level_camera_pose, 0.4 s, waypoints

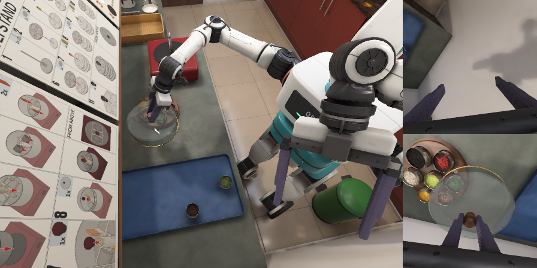R -200 732 509, -40 91 -14, 34 0 -94, 31. L 218 397 68, -3 76 -65, 82 -35 -45, 128. Base. Camera 884, 2 86 50, 100 -2 0
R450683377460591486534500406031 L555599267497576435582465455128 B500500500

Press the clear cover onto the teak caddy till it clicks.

R448686411459591490524500403000
